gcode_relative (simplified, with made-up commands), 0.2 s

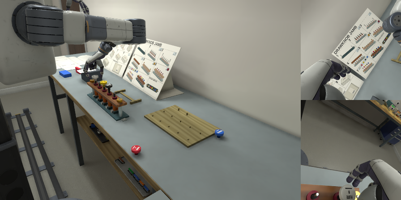R 428 131 134, 0 0 -100, -77 63 0, 46, tips 15 16 124, 23 78 126, 5 77 125, -10 40 61, -22 40 55. L 511 377 432, 0 0 -100, -77 64 0, 96, tips 15 12 123, 21 -106 124, 4 -106 125, -13 -107 122, -28 -104 102. Base. Camera -201 -862 509, 67 61 -42, 68 -74 -1

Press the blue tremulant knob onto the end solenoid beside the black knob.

T1 G91 G1 X0.2 Y0.1 Z11.2 A0.0 B0.0 C0.0 S43.6
T1 M100 (thumb) -0.2 1.3 0.1
T1 M100 (middle) 1.0 -0.3 0.0
T1 M100 (little) 0.8 -0.6 3.6
